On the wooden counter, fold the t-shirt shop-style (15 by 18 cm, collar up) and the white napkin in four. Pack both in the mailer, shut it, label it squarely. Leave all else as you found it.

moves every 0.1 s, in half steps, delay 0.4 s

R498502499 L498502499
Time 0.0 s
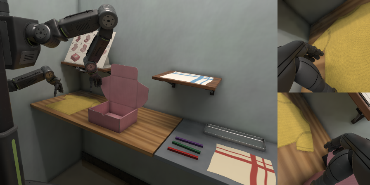C517 R433583534500600500512500599081t513490603i518589604m503590605r489590602l476588586e462478483 L359608566500600500488500401080t513510603i518411604m503410605r489410602l476412586e299581496

hold
Re505510483
Rt500501500i500499500m500499500r500499500l500499500e509514473
R494504498500498500500t500506501i500494501m500493500r500493500l500495503
R490508498500494500500t500512501i500489501m500488500r500488500l500492504
R481514499500488500500t500515501i500486501m500488500r500488500
R477518499500484500500t500512500i500488500m500488500r500488500l501493503
R468522498500478500500t500511500i500489500m500488500r500488500l501492502
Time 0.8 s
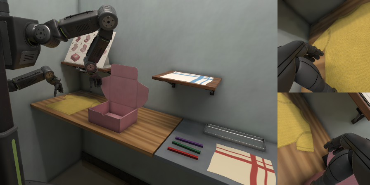C517 R433583535500600500512500599081t513491604i518588605m503589605r489589602l476587586e462479481 L359608566500600500488500401080t513510603i518411604m503410605r489410602l476412586e299581496

R465528496500476500500t500512500i500489500m500488500r500488500l500487502
R460530497500472500500t500511500i500489500m500488500r500489500l500487501
R456534497500470500500t500508499i500497499m500499499r500495500l500493500
R454536496500468500500t500499500i500498500m500499500r500499500l500499500
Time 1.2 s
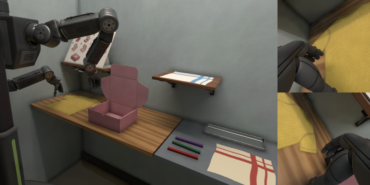C517 R430585535500600500506500600053t513506605i518572606m503573605r490573602l477578591e463482480 L359608566500600500488500401080t513510603i518411604m503410605r489410602l476412586e299581496

R451540497500466500500t500501500i500498500m500497500r500498500l500498500
R448542496500464500500t501514496i500490498m500494499l500497500
R445544497502462501500t500499500i500499500m500499500r500499500l500501500
R445544497502460501500t500498500m500500501l500499500
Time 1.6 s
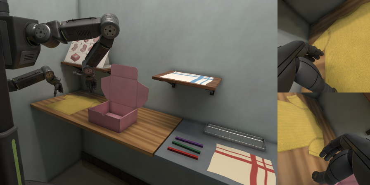C517 R424590534500600500491500600032t513518604i518562605m503563605r490562602l477564592e465488480 L359608566500600500488500401080t513510603i518411604m503410605r489410602l476412586e299581496

R448544496501460498500t500495502i500504501m500500501r500499500e492636415
R448544494501460498500t500499501i500501500r500499500e482642406
R446544495502460501500e476630427
R441542497501458503500e477604462
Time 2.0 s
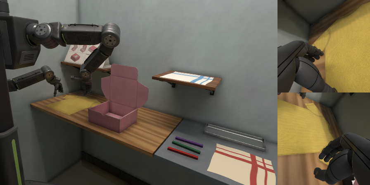C517 R416596534500600500472500596024t513522603i518557605m503560605r490560602l477564592e467499479 L359608566500600500488500401080t513510603i518411604m503410605r489410602l476412586e299581496

R440542499502460501500e477586493
R444542501500460500500e480572507
R447540498500462500500
R450538497500464500500
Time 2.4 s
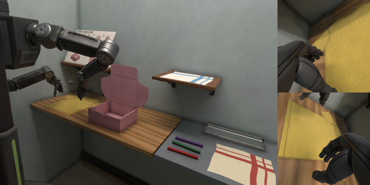C517 R409603533501600500453501589028t513519605i518560605m503559606r490560602l477562592e465519467 L359608566500600500488500401080t513510603i518411604m503410605r489410602l476412586e299581496

R454534496502468501500
R458532498500470500500
R464528498500474500500
R468526498500478500500
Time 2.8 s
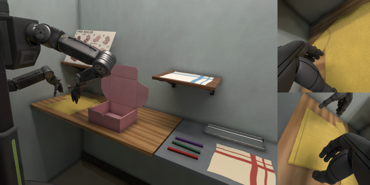C517 R401609533500600500436500577028t513519605i518560605m503559606r490560602l477562592e462531467 L359608566500600500488500401080t513510603i518411604m503410605r489410602l476412586e299581496

R473522498500482500500
R477516497500486500500
R484512498500490500500
R490508498
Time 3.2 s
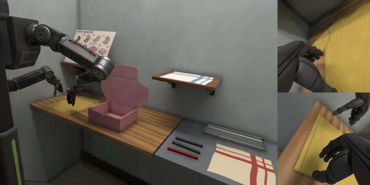C517 R394614533500600500425500566028t513519605i518560605m503559606r490560602l477562592e459538469 L359608566500600500488500401080t513510603i518411604m503410605r489410602l476412586e299581496

R494506500500496500500
hold
R498502499
hold
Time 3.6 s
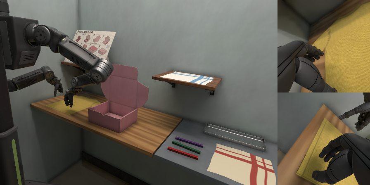C517 R391616533500600500420500560028t513519605i518560605m503559606r490560602l477562592e457542471 L359608566500600500488500401080t513510603i518411604m503410605r489410602l476412586e299581496

hold
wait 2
R498502499
hold
hold
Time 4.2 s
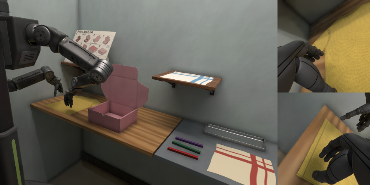C517 R391616533500600500419500559028t513519605i518560605m503559606r490560602l477562592e457542472 L359608566500600500488500401080t513510603i518411604m503410605r489410602l476412586e299581496

hold
R496502498
R494502498 B501498500
R491502496 B501496500
R488502497 B502495500
R484502496 B502494500
R478502495 B502493500
R476502495 B503491501
R474502494 B503490501
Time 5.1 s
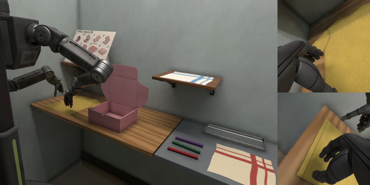C517 R391617533500600500419500559028t513519605i518560605m503559606r490560602l477562592e458543472 L360608567500600500488500401080t513510603i518411604m503410605r489410602l476412586e300581496

R473502493 B504489500
R468502493 B504489500
R465500490 B504488500
R463500491 B504486501
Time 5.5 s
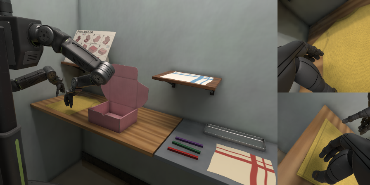C517 R391617533500600500419500559028t513519605i518560605m503559606r490560602l477562592e459545472 L363608567500600500488500401080t513510603i518411604m503410605r489410602l476412586e303581497

R461500490 B505485501
R461502490 B505485501
R458502492 B505485500
R454502490 B505484500
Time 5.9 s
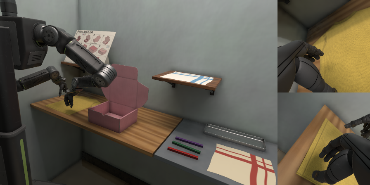C517 R391617533500600500419500559028t513519605i518560605m503559606r490560602l477562592e462549473 L368608568500600500488500401080t513510603i518411604m503410605r489410602l476412586e308581498

R453500489 B506483500
R454502490 B505483501
R454502490 B505483501
R453502489500502500500 B505483501
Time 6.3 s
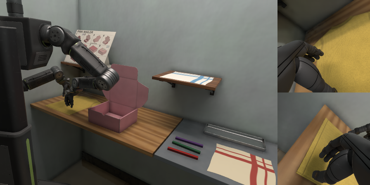C517 R392617533500600500419500559028t513519605i518560605m503559606r490560602l477562592e465553473 L374608570500600500488500401080t513510603i518411604m503410605r489410602l476412586e314581499

R451500488 B506483500
R453502489 B506483500
R453502489 B506483500
R454502490 B505484501
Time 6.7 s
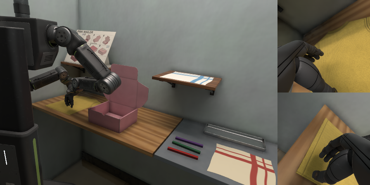C517 R392617533500600500419500559028t513519605i518560605m503559606r490560602l477562592e467558474 L382608571500600500488500401080t513510603i518411604m503410605r489410602l476412586e321581500

R454500490 B505484501
R456500491 B505485501
R456500491 B505485500
R460502492 B505486500
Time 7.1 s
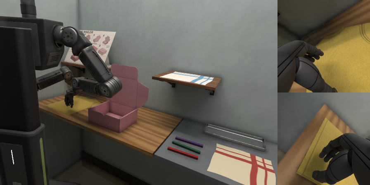C517 R392617533500600500420500559028t513519605i518560605m503559606r490560602l477562592e469563475 L389608573500600500488500401080t513510603i518411604m503410605r489410602l476412586e328581501

R463502491 B504487500
R464502492 B504488501
R466502493 B504488501
R469502492 B504489500
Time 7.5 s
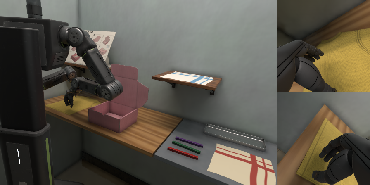C517 R392616533500600500419500559028t513519605i518560605m503559606r490560602l477562592e470568476 L395608574500600500489500401080t513510603i518411604m503410605r489410602l476412586e335581503

R473502493 B503491500
R477502493 B502492500
R476500495 B502493501
R483502495 B502494500
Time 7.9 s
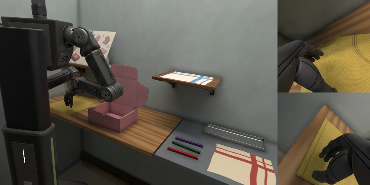C517 R391616533500600500419500559028t513519605i518560605m503559606r490560602l477562592e470571477 L400608575500600500489500401080t513510603i518411604m503410605r489410602l476412586e340581504

R486502497
R490502498 B501497500
hold
hold
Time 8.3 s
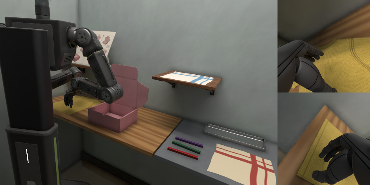C517 R391616533500600500419500559028t513519605i518560605m503559606r490560602l477562592e471573477 L403608575500600500489500401080t513510603i518411604m503410605r489410602l476412586e344581504

R498502499
hold
hold
hold
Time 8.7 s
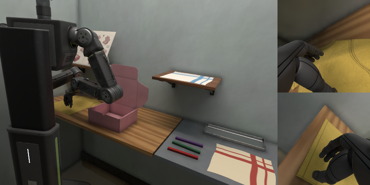C517 R391616533500600500419500559028t513519605i518560605m503559606r490560602l477562592e470573477 L404608576500600500489500401080t513510603i518411604m503410605r489410602l476412586e345581505

hold
L503506499500506500500t500495501i500505501m500506500r500506500l500504502
R498504499 L504510500500514500500t500489501i500511501m500511500r500511500l500508504e480502518
L506516500500522500500t500489501i500513501m500512500r500512500l500508504e466502531
R500506500 L509520499500528500500t500488500i500511500m500512500r500512500l500506503e460502535
R500506500 L511526500500534500500t500489500i500511500m500512500r500512500l501507502
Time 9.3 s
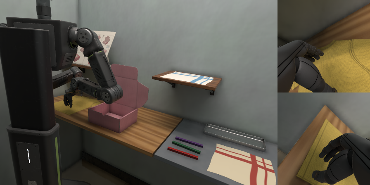C517 R390616533500600500419500559028t513519605i518560605m503559606r490560602l477562592e470574477 L404608576500600500489500401080t513510603i518411604m503410605r489410602l476412586e345581505

R501508498 L513528499501538498500t500488500i500511500m500512500r500512500l501511502
R501508498 L515530500501542498500t500488500i500511500m500512500r500512500l500511501
R501508498 L517530501501544498500t500490500i500505500m500505500r500505500l500511500
R500510500500498500500 L520530499498548499500t500497500i500505500m500505500r500505500l500504500
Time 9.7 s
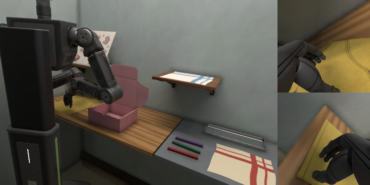C517 R390617533500600500419500559028t513519605i518560605m503559606r490560602l477562592e470574477 L405610576499600500480500402060t513498605i518425606m503424605r490424602l476421590e341581508

R500510500 L520532499500550500500t500497500l500504500
R498510499 L520530499500550500500t500493498i500507499m500504499r500502500
R498510499 L520530499501550498500t500499500i500501500m500501500l500501500
R498510499 L522526498499550497500t500501500i500499500l500501500
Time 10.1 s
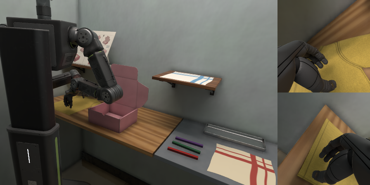C517 R390618533500600500419500559028t513519605i518560605m503559606r490560602l477562592e470574477 L407614576500600500460500409033t513484605i518438606m503438605r490437602l477434592e336581512

R501510498 L522524500499550497500
R501510498 L522520498498548499500
R501512498500498500500 L520518498500544500500
R500512500 L520514498500542500500
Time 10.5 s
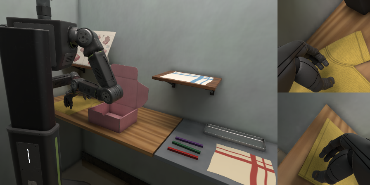C517 R390619533500600500419500558028t513519605i518560605m503559606r490560602l477562592e470574477 L411618576499600500437500422024t513479604i518443605m503441605r490440602l477438592e333580518

R500512500 L520512498500540500500
R498510499 L523510496501542498500
R499510497 L526510495500542500500
R499512497 L528508494500544500500
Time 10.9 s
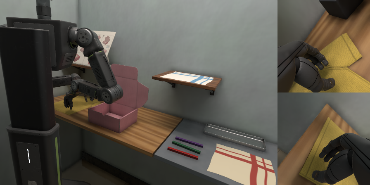C517 R390620533500600500419500558028t513519605i518560605m503559606r490560602l477562592e470573477 L414622576500600500419500441028t513481604i518441605m503441605r490440602l477438592e331578525

R501512498 L530506495500544500500
R500512500500498500500 L530506495498544499500
R500510500 L531506493499544497500
R500510500 L531506493499544497500
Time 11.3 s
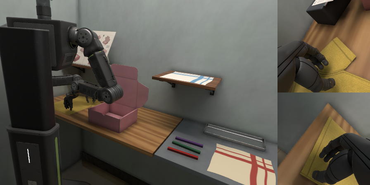C517 R390622533500600500418500558028t513519605i518560605m503559606r490560602l477562592e470574477 L418623575500600500408500461028t513481604i518440605m503441605r490440602l477438592e331575531

R500510500 L533506494500544500500
R501510498 L531506493500542500500
L531506493500540500500
R499508497 L529506492500538500500
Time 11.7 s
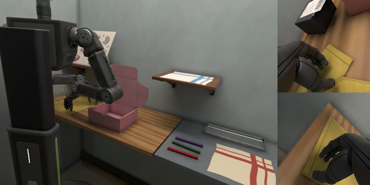C517 R390623533500600500418500557028t513519605i518560605m503559606r490560602l477562592e470574477 L422624575500600500401500483028t513481604i518440605m503441605r490440602l477438592e335572538

R498508499 L529504492500536500500e541472526
R498508499 L526504494500532500500e537468530
L522504494500528500500e533466531
L519504495500524500500e531470525
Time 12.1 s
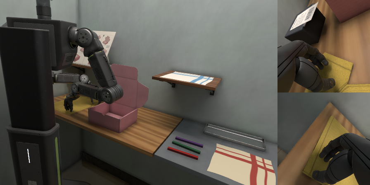C517 R391624533500600500418500557028t513519605i518560605m503559606r490560602l477562592e470574478 L427625574500600500400500506028t513481604i518440605m503441605r490440602l477438592e341568542

R501504498500498500500 L514502497500520500500e527474520
L512502496501516498500e523480514
R501504498 L507502499500510500500e515484511
L503502497500506500500e510490508
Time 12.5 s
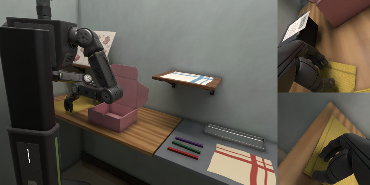C517 R391625533500600500418500557028t513519605i518560605m503559606r490560602l477562592e470574478 L432626573500600500403500524028t513481604i518440605m503441605r490440602l477438592e347564547

L501502498
R498502499
hold
hold
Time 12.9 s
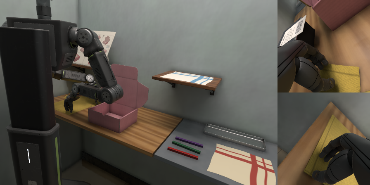C517 R391626533500600500417500556028t513519605i518560605m503559606r490560602l477562592e470573478 L434626572500600500406500533028t513481604i518440605m503441605r490440602l477438592e351560549

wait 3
L499502497
hold
hold
R499504497 L498504499
R499506497501500503500 L498506499
R499510497 L500510500e502494505
R499512497503500503500 L500512500e503490508
R498514499503500503500 L499512502e505490509
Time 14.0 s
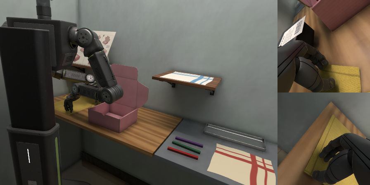C517 R391626533500600500417500556028t513519605i518560605m503559606r490560602l477562592e470574478 L434626572500600500406500535028t513481604i518440605m503441605r490440602l477438592e352560550

R498514499503500503500 L499512502e506490507
R498512499 L497512501e505492504
R499510497 L500508500e505492504
R499506497502500501500 Le503494503
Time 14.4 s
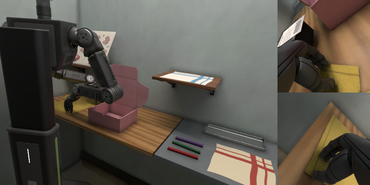C517 R391627532499600500417499556028t513519605i518560605m503559606r490560602l477562592e471574478 L434627572500600500406500535028t513481604i518440605m503441605r490440602l477438592e352559550

hold
hold
hold
hold
